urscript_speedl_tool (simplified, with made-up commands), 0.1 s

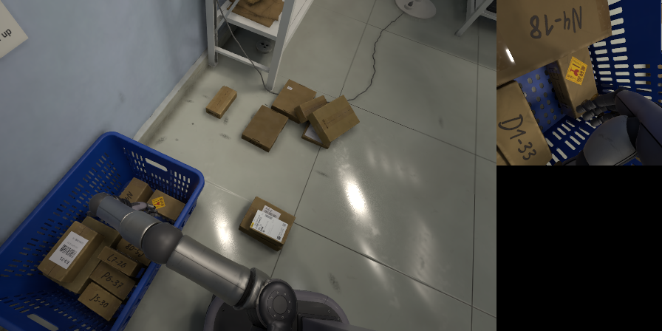R -287 950 230, 25 83 -50, 37 40 84, 73, tips 12 -4 104, 18 82 106, 4 82 105, -10 82 102. Base. Camera 1104, 9 89 45, 100 -10 0

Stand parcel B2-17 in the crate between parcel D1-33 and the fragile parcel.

speedl(in_tool([-0.043, -0.007, -0.053, 0.02, -0.02, 0.06]), a=5)
rq_move(13)
set_thumb([0.000, -0.039, -0.005])
set_index([0.000, 0.034, -0.005])
set_middle([0.000, 0.039, 0.000])
set_ring([-0.001, 0.034, -0.007])
set_base([0.000, 0.000, 0.00])
